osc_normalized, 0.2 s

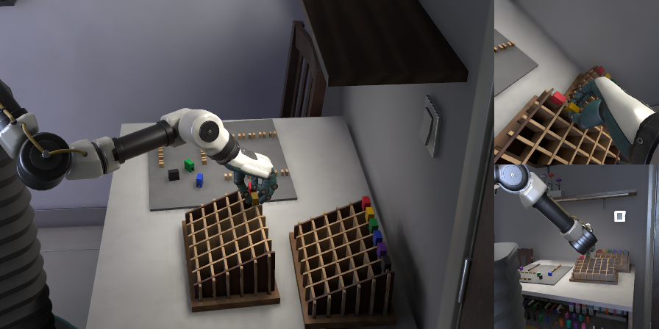R 477 -559 128, 3 -4 -100, 91 -42 5, 10, tips 15 32 124, 24 58 125, 6 57 125, -10 43 56, -22 41 51. Base. Camera -372 -1645 1067, 51 68 -53, 79 -61 -1

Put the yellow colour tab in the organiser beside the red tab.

[0.001, -0.001, 0.006, 0.000, 0.000, 0.000, 0.68, -0.001, -0.035, 0.001, -0.001, 0.030, -0.004, -0.002, 0.036, 0.001, 0.000, 0.000, 0.000, 0.000, 0.000, 0.000, 0.000, 0.000, 0.000]
